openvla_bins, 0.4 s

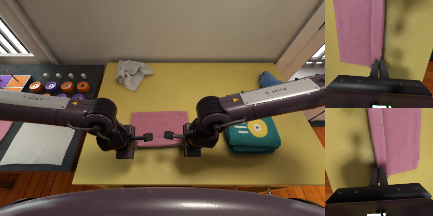R 90 142 624, -10 33 94, 0 -94 33, 4. L -113 148 619, 11 33 94, 0 94 -33, 4. Base. Head 0 56. Camera 1417, 0 -55 -83

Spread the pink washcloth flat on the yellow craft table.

128 126 127 112 128 128 0 128 125 127 111 128 128 0 128 128 128 128 128
